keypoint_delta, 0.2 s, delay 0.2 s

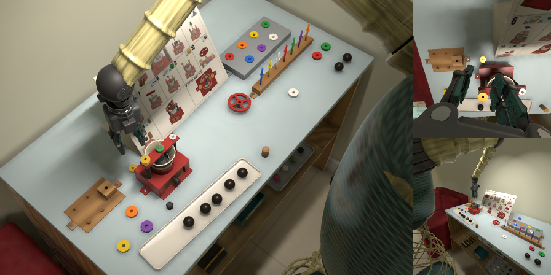R -206 1075 727, 0 100 0, 87 0 50, 46. Base. Camera 2062, 0 83 56, 100 0 0

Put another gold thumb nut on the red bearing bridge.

R490506510508500479489501518 B500500500
